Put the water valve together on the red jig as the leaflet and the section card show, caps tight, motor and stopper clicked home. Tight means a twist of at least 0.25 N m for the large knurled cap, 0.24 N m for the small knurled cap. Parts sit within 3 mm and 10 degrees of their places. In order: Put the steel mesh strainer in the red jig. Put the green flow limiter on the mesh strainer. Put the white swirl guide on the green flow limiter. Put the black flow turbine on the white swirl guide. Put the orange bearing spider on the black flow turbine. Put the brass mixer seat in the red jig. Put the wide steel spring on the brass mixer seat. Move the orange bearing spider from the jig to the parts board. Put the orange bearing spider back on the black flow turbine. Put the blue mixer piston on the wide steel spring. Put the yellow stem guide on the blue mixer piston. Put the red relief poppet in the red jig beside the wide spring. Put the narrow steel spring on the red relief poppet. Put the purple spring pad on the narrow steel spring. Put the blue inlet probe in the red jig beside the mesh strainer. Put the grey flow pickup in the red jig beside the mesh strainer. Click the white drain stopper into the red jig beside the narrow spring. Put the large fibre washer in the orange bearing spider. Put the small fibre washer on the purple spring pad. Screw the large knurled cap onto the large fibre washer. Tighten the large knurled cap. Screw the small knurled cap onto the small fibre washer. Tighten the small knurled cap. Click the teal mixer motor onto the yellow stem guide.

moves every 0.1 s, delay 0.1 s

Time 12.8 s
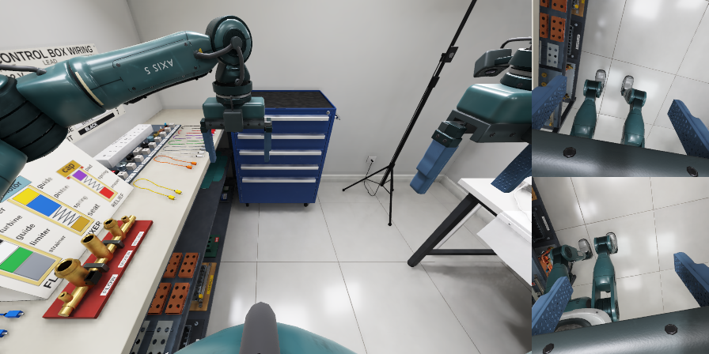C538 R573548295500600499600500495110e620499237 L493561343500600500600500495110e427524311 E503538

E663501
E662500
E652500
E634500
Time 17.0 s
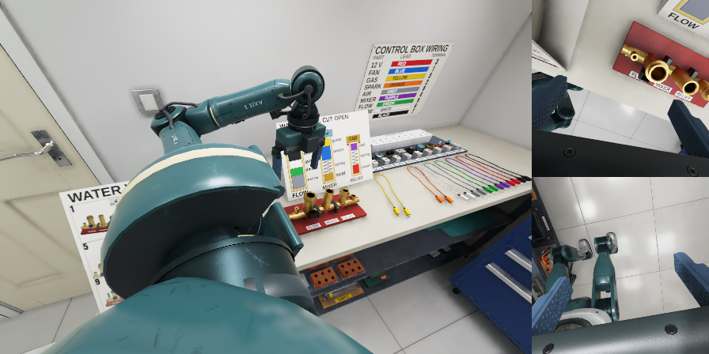C538 R589547186499600499533500406110e552498120 L520579353500600500588500548110e449548353 E571538

hold
hold
hold
hold
Le500495500
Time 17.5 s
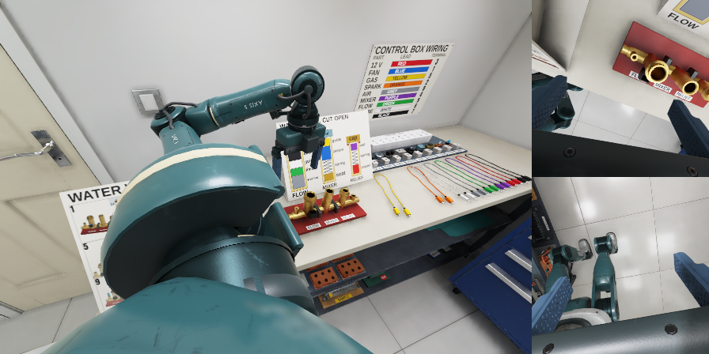C538 R589547186499600499533500406110e552498120 L521579353500600500588500548110e449548353 E571538

Le496491499
Le496489499
Re500500500 Le497488498
Re499501500 L500500500e497487498
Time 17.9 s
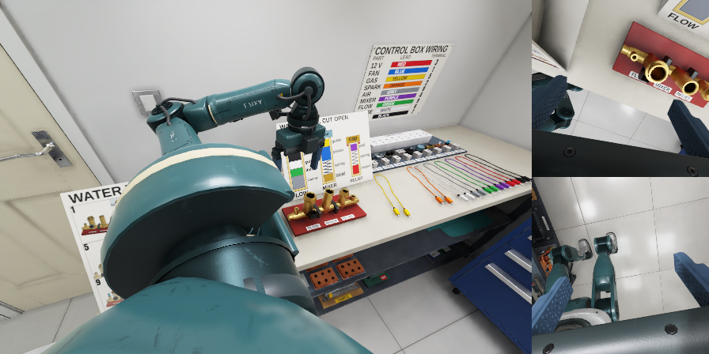C538 R588548186499600499533500406110e552499120 L521580353500600500588500548110e448545353 E571538

Le497486497
L500499500500499500500e497485497
Le496485497
Le498485497
